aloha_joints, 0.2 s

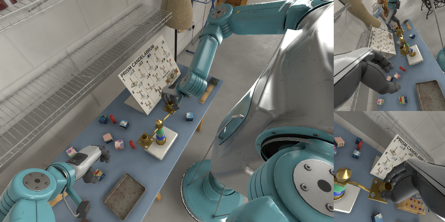R joints 72 16 -108 110 31 -94 120, 387 -46 252, -1 0 -100, 96 -29 -1, 20, tips 13 28 124, 24 63 125, 6 63 125. L joints 88 77 -101 101 119 -53 -60, 401 340 363, 0 0 -100, -33 94 0, 40, tips 15 -19 124, 24 -74 126, 6 -74 125. Torso joints 499. Base. Camera 145 347 875, 31 -46 -83, -85 -52 -3
[1.531, 1.344, -1.761, 1.762, 2.076, -0.932, -1.056, 0.41, 0.015, -0.019, 0.124, 0.024, -0.074, 0.126, 0.006, -0.074, 0.125, 1.250, 0.277, -1.888, 1.911, 0.545, -1.634, 2.100, 0.21, 0.013, 0.028, 0.124, 0.024, 0.063, 0.125, 0.006, 0.063, 0.125, 0.499, 0.000, 0.000, 0.000]

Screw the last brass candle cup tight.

[1.532, 1.344, -1.760, 1.761, 2.077, -0.934, -1.056, 0.42, 0.015, -0.020, 0.124, 0.024, -0.074, 0.126, 0.006, -0.073, 0.125, 1.145, 0.143, -1.745, 1.719, 0.664, -1.914, 2.393, 0.06, 0.017, 0.038, 0.121, 0.023, 0.058, 0.124, 0.006, 0.058, 0.123, 0.498, 0.000, 0.000, 0.000]
